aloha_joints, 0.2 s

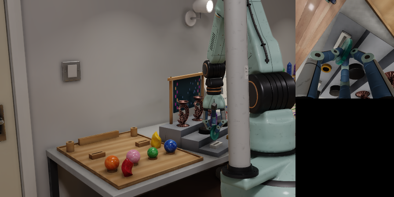R joints 25 19 130 2 28 -38, 328 -157 94, -2 -1 -100, 98 20 -2, 2, tips 0 -12 146, 5 5 145, -7 5 144. Torso joints 319. Base. Camera -535 857 469, 78 -60 -18, -62 -79 -2
[0.431, 0.339, 2.260, 0.033, 0.493, -0.659, 0.02, 0.000, -0.012, 0.146, 0.005, 0.005, 0.145, -0.007, 0.005, 0.144, 0.319, 0.000, 0.000, 0.000]

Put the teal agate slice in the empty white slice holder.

[0.444, 0.347, 2.267, 0.018, 0.481, -0.666, 0.11, 0.000, 0.009, 0.133, -0.019, -0.011, 0.124, 0.013, -0.008, 0.128, 0.319, 0.000, 0.000, 0.000]
